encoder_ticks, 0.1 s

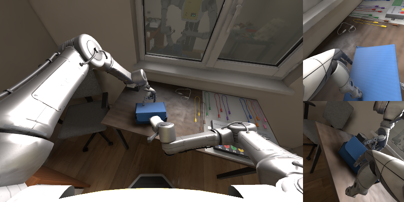R joints 40 35 -88 124 -3 -80 82, 457 -15 59, 9 1 -100, 92 37 9, 50, tips 11 5 134, 16 96 136, 6 47 80, -11 43 71. L joints 97 20 -144 66 1 30 137, 648 13 95, -41 12 -90, -60 71 37, 61, tips 10 3 134, 17 -103 136, 7 -47 80, -11 -44 71. Torso joints 771. Base. Head 0 49. Camera 134 -1 707, 66 0 -75, 0 -100 0
2498,2450,1049,3460,2010,1137,2976,50,11,5,134,16,96,136,6,47,80,-11,43,71,3156,2280,406,2801,2060,2387,3610,61,10,3,134,17,-103,136,7,-47,80,-11,-44,71,771,0,0,2048,2047,2602

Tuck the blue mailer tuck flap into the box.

2529,2454,1081,3480,2082,1119,2963,53,12,5,134,15,101,135,6,47,80,-11,43,71,3130,2268,417,2723,2042,2492,3636,59,10,3,134,18,-97,137,7,-47,80,-11,-44,71,770,0,0,2048,2048,2602
